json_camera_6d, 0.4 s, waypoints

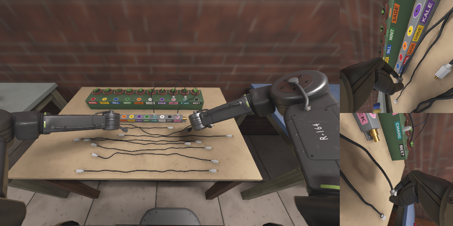R 224 65 663, 61 56 56, 9 -75 65, 3, tips 13 28 105, 13 50 106, 6 38 53, -9 35 48, -18 35 43. L -347 62 666, -61 55 57, 7 76 -65, 3, tips 13 -27 104, 14 -49 106, 5 -38 53, -9 -34 48, -18 -35 43. Base. Camera 1408, 0 -68 -73
{"right": {"position": [0.224, 0.065, 0.663], "rotation": [-0.788, 0.344, 0.511, 0.094, -0.753, 0.651], "gripper": 0.003, "thumb": [0.013, 0.028, 0.105], "index": [0.013, 0.050, 0.106], "middle": [0.006, 0.038, 0.053], "ring": [-0.009, 0.035, 0.048], "little": [-0.018, 0.035, 0.043]}, "left": {"position": [-0.347, 0.062, 0.666], "rotation": [0.792, 0.349, 0.501, 0.075, 0.759, -0.647], "gripper": 0.003, "thumb": [0.013, -0.027, 0.104], "index": [0.014, -0.049, 0.106], "middle": [0.005, -0.038, 0.053], "ring": [-0.009, -0.034, 0.048], "little": [-0.018, -0.035, 0.043]}, "base": [0.000, 0.000, 0.000]}

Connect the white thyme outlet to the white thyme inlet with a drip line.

{"right": {"position": [0.166, 0.006, 0.607], "rotation": [-0.899, -0.116, 0.423, 0.365, -0.731, 0.577], "gripper": 0.000, "thumb": [0.015, 0.050, 0.095], "index": [0.017, 0.028, 0.095], "middle": [0.006, 0.038, 0.053], "ring": [-0.008, 0.035, 0.047], "little": [-0.018, 0.034, 0.043]}, "left": {"position": [-0.291, 0.002, 0.610], "rotation": [0.904, -0.117, 0.411, 0.357, 0.736, -0.576], "gripper": 0.000, "thumb": [0.015, -0.051, 0.094], "index": [0.018, -0.025, 0.094], "middle": [0.005, -0.038, 0.053], "ring": [-0.009, -0.035, 0.047], "little": [-0.018, -0.034, 0.043]}, "base": [0.000, 0.000, 0.000]}
